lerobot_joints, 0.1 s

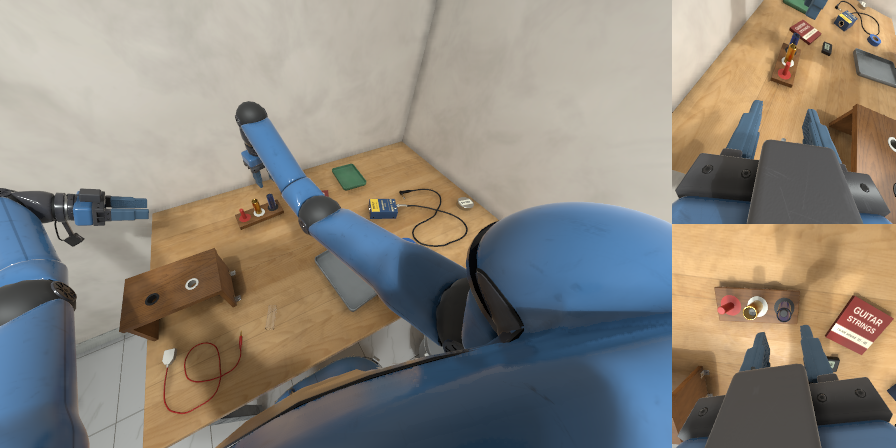R joints -10 63 54 1 -109 -5, 738 -90 942, 13 4 -99, 28 -96 -1, 39. L joints 20 69 28 60 -107 -83, 728 258 976, 8 -85 -51, -98 -16 12, 50. Torso joints 517. Base. Camera 99 -34 1438, 56 -28 -78, -45 -89 0
{"right_j1.pos": -10.5, "right_j2.pos": 63.2, "right_j3.pos": 54.3, "right_j4.pos": 1.2, "right_j5.pos": -109.4, "right_j6.pos": -5.3, "right_grip.pos": 42, "left_j1.pos": 20.3, "left_j2.pos": 69.2, "left_j3.pos": 28.4, "left_j4.pos": 59.9, "left_j5.pos": -106.6, "left_j6.pos": -83.1, "left_grip.pos": 53, "t1.pos": 517.0, "forward.pos": 0.0, "left.pos": 0.0, "turn_left.pos": 0.0}

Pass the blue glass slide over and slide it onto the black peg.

{"done": true}
